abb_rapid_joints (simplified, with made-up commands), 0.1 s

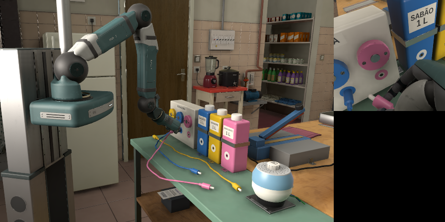R joints -50 50 131 -47 76, 342 399 90, -14 74 -65, 96 -6 -28, 5, tips 15 33 124, 15 62 125, 6 45 62. Torso joints 787. Base. Camera 605 -914 488, -21 95 -22, 98 22 1
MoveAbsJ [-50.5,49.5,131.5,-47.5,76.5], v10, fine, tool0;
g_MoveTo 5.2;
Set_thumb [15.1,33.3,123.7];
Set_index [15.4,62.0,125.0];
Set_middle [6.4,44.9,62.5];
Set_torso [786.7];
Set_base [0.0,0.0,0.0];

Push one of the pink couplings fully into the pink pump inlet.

MoveAbsJ [-48.4,49.7,129.7,-43.7,87.7], v200, fine, tool0;
g_MoveTo 0.0;
Set_thumb [19.1,56.3,115.7];
Set_index [19.4,40.0,116.0];
Set_middle [6.4,44.8,63.1];
